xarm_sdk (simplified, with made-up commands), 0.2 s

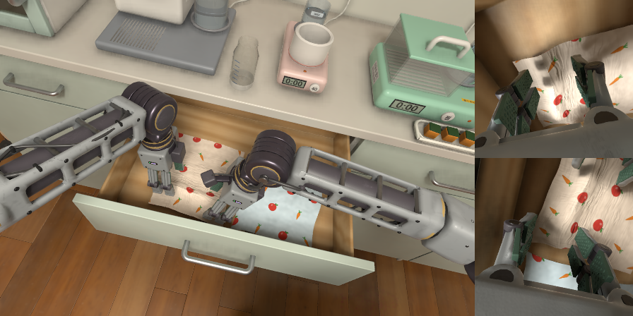R 464 319 740, 0 32 -95, 100 0 0, 60. L 505 451 733, -1 -8 -100, 100 -2 -1, 60. Camera 188 304 1354, 55 -1 -83, 18 -98 13
right.set_servo_cartesian([464.4, 318.8, 740.5, 179.8, -18.4, 89.8])
right.set_gripper_position(453)
left.set_servo_cartesian([504.8, 450.8, 732.6, -179.3, 4.7, 89.1])
left.set_gripper_position(457)

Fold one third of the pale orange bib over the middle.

right.set_servo_cartesian([469.5, 318.1, 742.1, 179.7, -16.5, 89.9])
right.set_gripper_position(449)
left.set_servo_cartesian([482.8, 453.7, 734.0, -179.8, 8.6, 89.0])
